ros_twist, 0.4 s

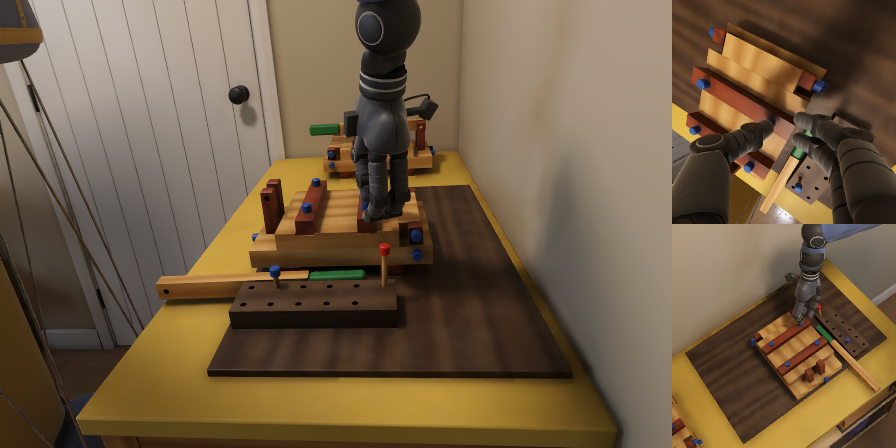R 753 -343 144, -3 30 -95, 12 -95 -30, 25, tips 0 -25 176, 15 22 178, -15 22 178. Base. Camera 605 -980 394, 12 91 -40, 98 -17 -8

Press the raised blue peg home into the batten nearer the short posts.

twist: {linear: {x: -0.022, y: -0.010, z: 0.056}, angular: {x: -0.08, y: 0.11, z: -0.20}}
gripper: {position: 0.022}
thumb: {thumb_x: 0.000, thumb_y: 0.003, thumb_z: 0.000}
index: {index_x: 0.000, index_y: 0.000, index_z: 0.000}
middle: {middle_x: 0.000, middle_y: 0.000, middle_z: 0.000}
cmd_vel: {linear: {x: 0.000, y: 0.000}, angular: {z: 0.000}}
